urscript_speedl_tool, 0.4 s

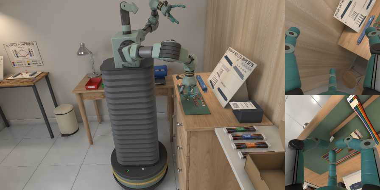R 253 602 1132, 0 100 0, 97 0 24, 17, tips 0 -17 132, 14 8 133, -14 8 133. L 267 159 1646, 75 49 -44, -61 25 -75, 142, tips 0 82 147, 71 -41 147, -71 -41 147. Base. Camera 1588, -4 45 89, 100 9 0

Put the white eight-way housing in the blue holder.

speedl(in_tool([0.000, 0.000, 0.042, 0.00, 0.00, 0.06]), a=5) # right
rq_move(224) # right
set_thumb([0.000, 0.000, 0.000]) # right
set_index([0.000, 0.000, 0.000]) # right
set_middle([0.000, 0.000, 0.000]) # right
speedl(in_tool([0.000, 0.000, 0.000, 0.00, 0.00, 0.00]), a=5) # left
rq_move(0) # left
set_thumb([0.000, 0.000, 0.000]) # left
set_index([0.000, 0.000, 0.000]) # left
set_middle([0.000, 0.000, 0.000]) # left
set_base([0.000, 0.000, 0.000])
